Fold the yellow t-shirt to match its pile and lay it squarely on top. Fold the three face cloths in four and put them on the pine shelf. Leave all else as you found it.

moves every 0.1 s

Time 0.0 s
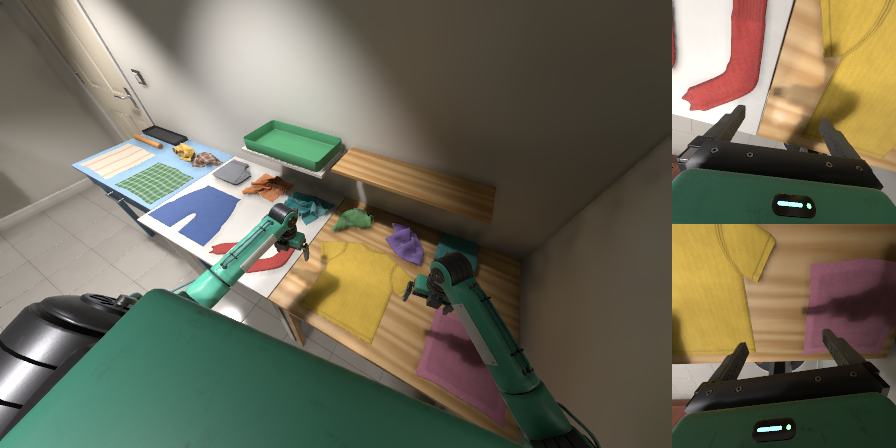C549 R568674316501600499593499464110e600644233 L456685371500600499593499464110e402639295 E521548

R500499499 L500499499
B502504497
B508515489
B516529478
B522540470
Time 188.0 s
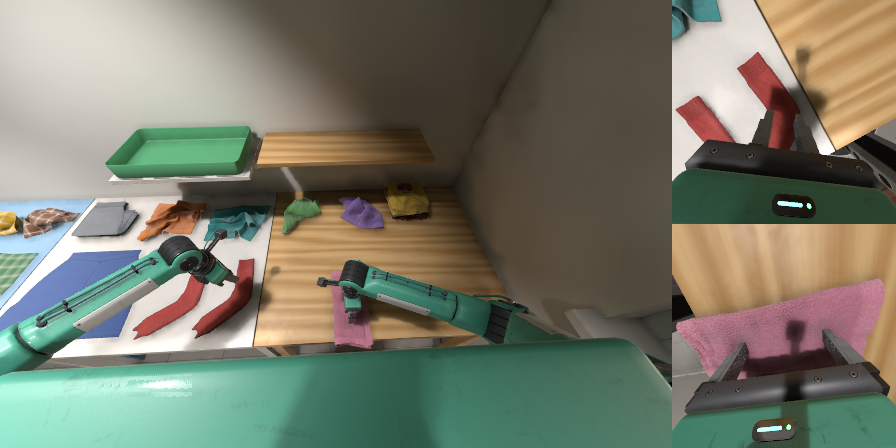C552 R511695314500600500496500600110e597636281 L414669327517597518579498439031e349603244 E497552

hold
R501501497500499500500
hold
hold
R503494498500500500493
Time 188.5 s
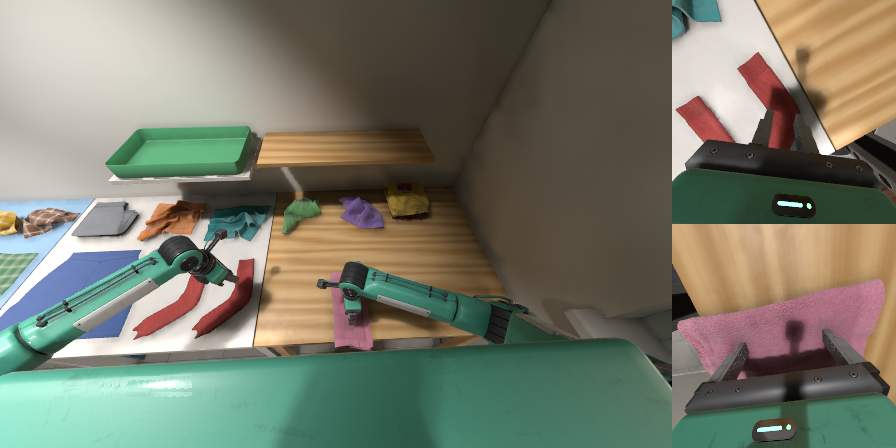C552 R511695313500600500495500600108e597636281 L414669327517597518579498439031e349603244 E497552

R504487498
R505483499500500501493
R505482499
R505483499500500500494
R505484500
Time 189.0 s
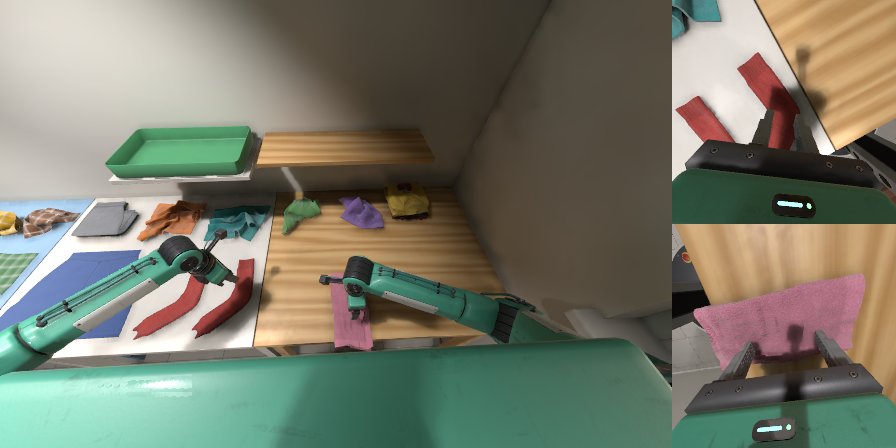C552 R513686313500600500495500600090e600635282 L414669327517597518579498439031e349603244 E497552

R503490499
hold
R501499499
hold
B499500500
B491503500
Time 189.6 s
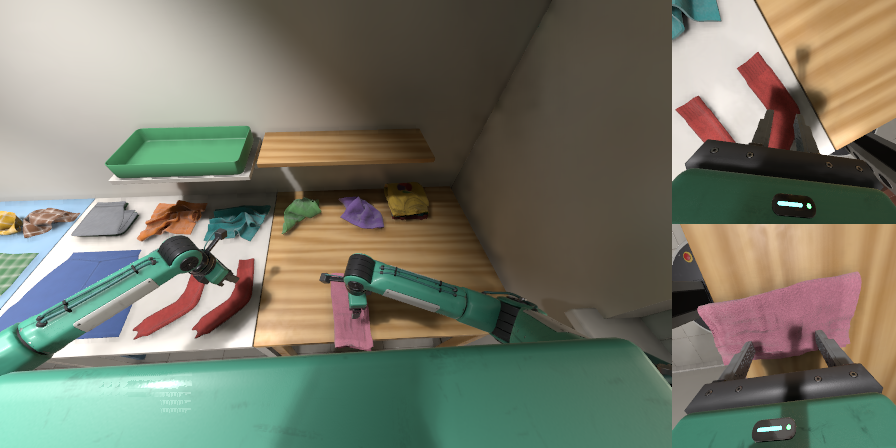C553 R513685313500600500495500600090e601634282 L414669327517597518579498439031e349603244 E497552

B477507500
B462511500
B453514500
B452515500
B459512500
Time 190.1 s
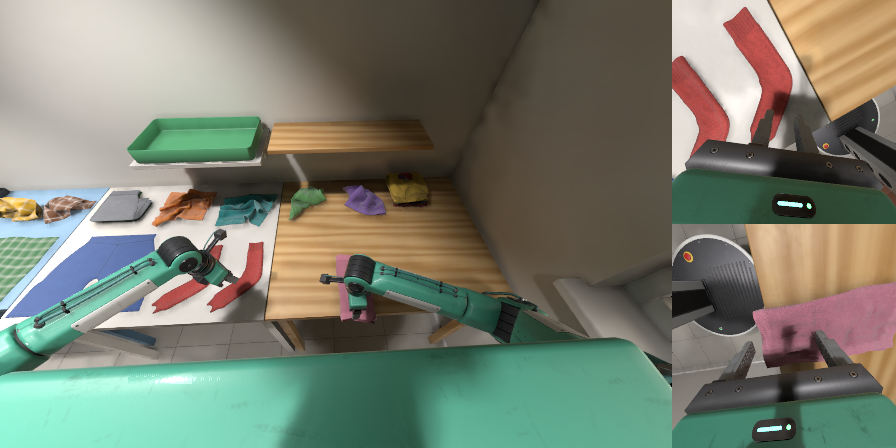C552 R513684313500600501495499600090e601634283 L414669327517597519579498439031e348603245 E497552

B472508500
B488504500
hold
hold
hold
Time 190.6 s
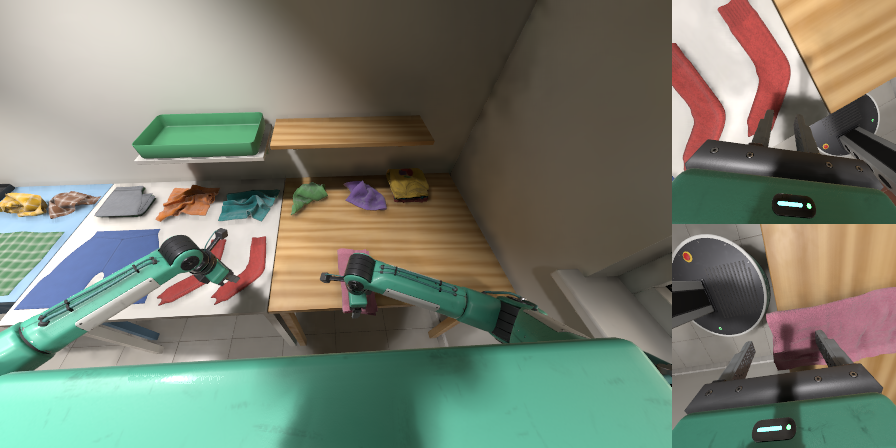C553 R513685313500600500495500600090e600634281 L414670327517597518579498439031e349603243 E497552

hold
hold
hold
hold
hold
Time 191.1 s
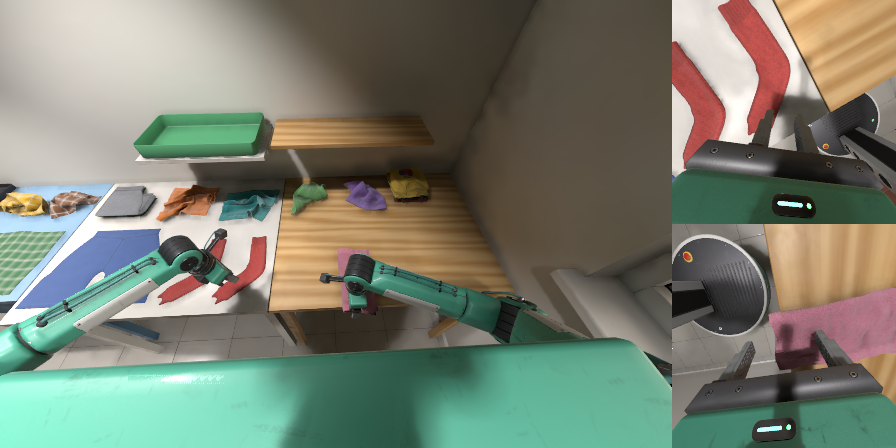C552 R513685313500600500495500600090e601634282 L414669327517597518579498439031e349603244 E497552

hold
R503499495504500500500
R504499491508499501497
R507500488512498502500
R508500485515498502500
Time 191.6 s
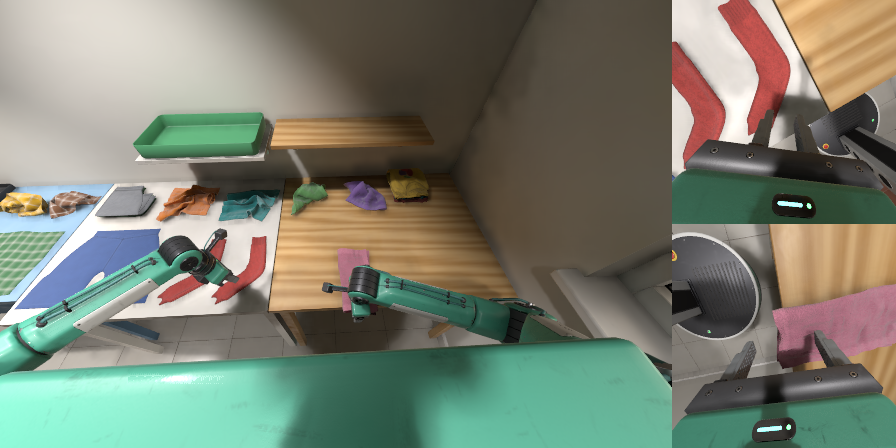C552 R515685309498599513493486599087e604634279 L414669327517597518579498439031e349603244 E497552

R508501485517498502500
R507501485517498502497
R507500486517497502500
R506500487518497502500
R505500488518498502500
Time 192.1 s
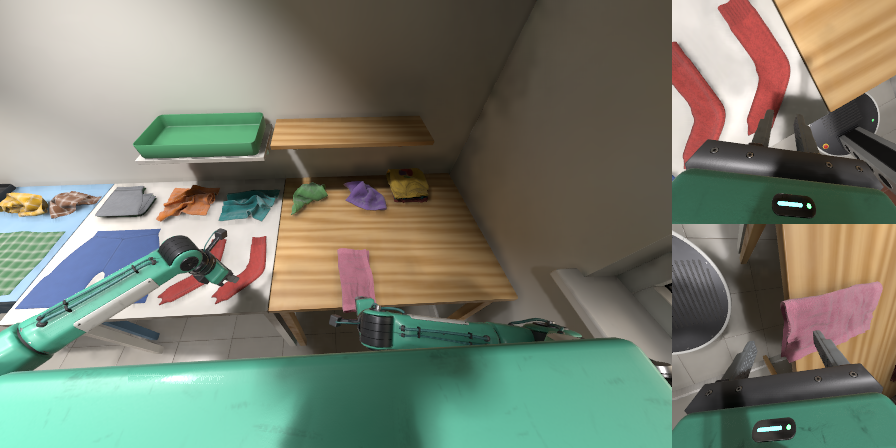C552 R518685302494590544490455589084e613634268 L414669327517597518579498439031e349603244 E497552

R505500490517498502496
R504501491517498502500
R503502492517498501500
R502502493517499502500
R502503494517500503495e503502486
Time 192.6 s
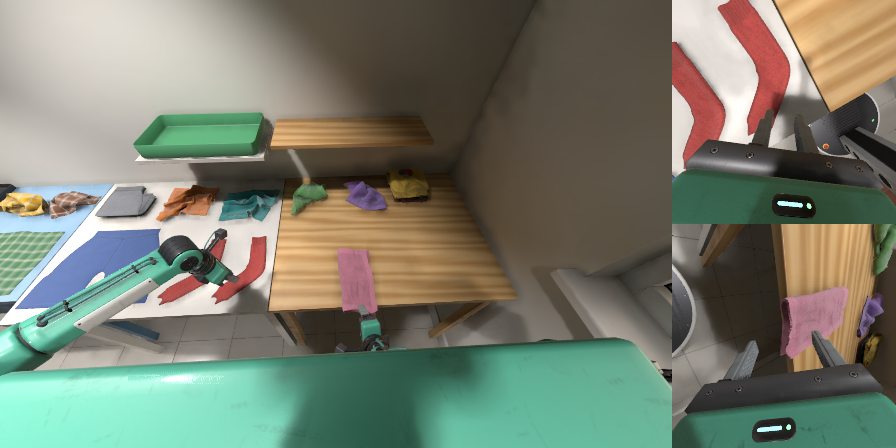C552 R520686298489571569489430570075e617634258 L414669327517597518579498439031e349603244 E497552

R502506494518500503500e500503487
R502509495518500503500
R502511495517500503500
R501512495517500503496
R500512496516500502500
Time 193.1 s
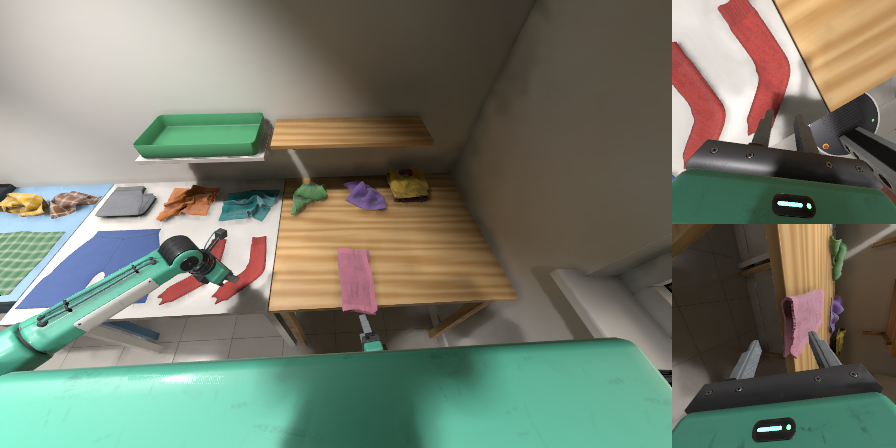C552 R520692296486545588493411544071e616637251 L414669327517597518579498439031e349603245 E497552

R501511497514500502500
R501508498511500502500
R501506499508500501500
R501503500
hold
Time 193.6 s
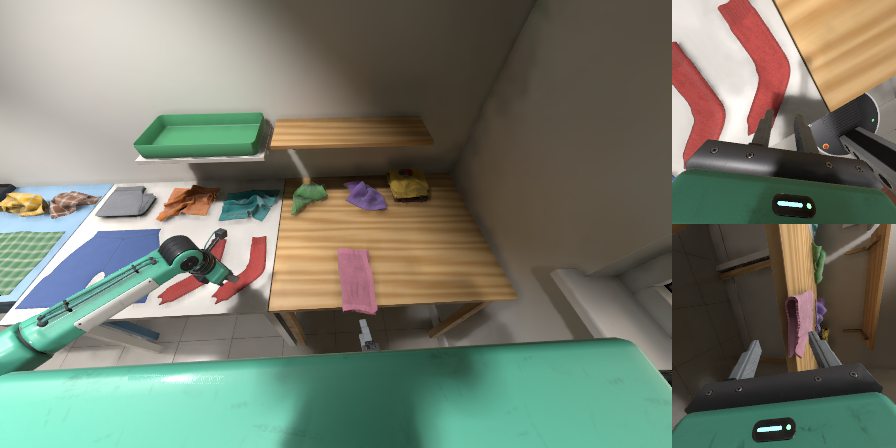C552 R520696295485531594495405531071e612640248 L414669327517597518579498439031e349603245 E497552

hold
R500500504500501501500
R499500509
R499500515500502500500e495501510
R499500519
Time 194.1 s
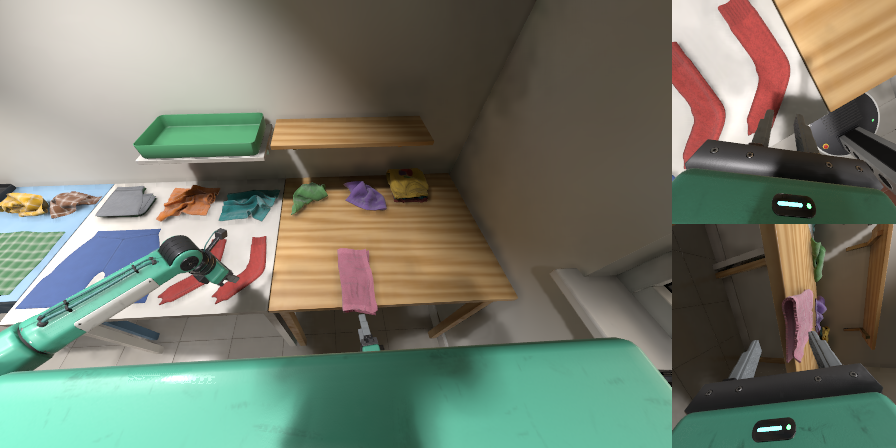C552 R520696300487531594496405531071e611640250 L414669327517597518579498439031e349603245 E497552

R498500519500502500500
R499500517500503500500
R500500514
R500499513500501500500
R500499512
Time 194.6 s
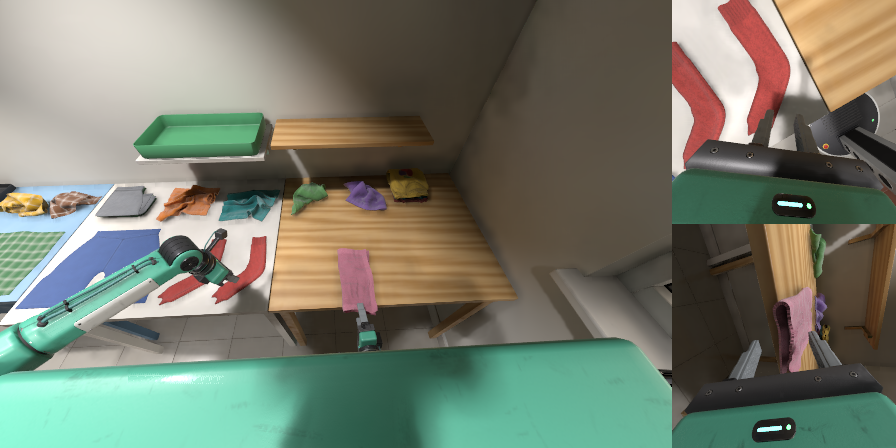C552 R519696309490531594497405531071e609641254 L414670327517597518579498439031e349603245 E497552

R500499512
R500499510
R500499507
R500500503
hold
